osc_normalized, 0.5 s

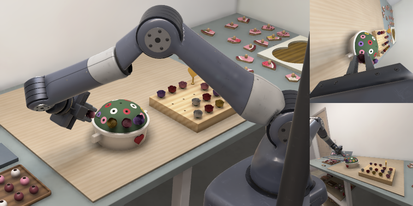R 551 217 137, 18 -76 -62, 3 -63 78, 21. Base. Camera -461 935 881, 63 -60 -50, -68 -74 3

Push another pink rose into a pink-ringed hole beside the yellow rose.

[0.000, -0.105, -0.090, 0.003, -0.010, 0.014, 0.71, 0.000, 0.000, 0.000]
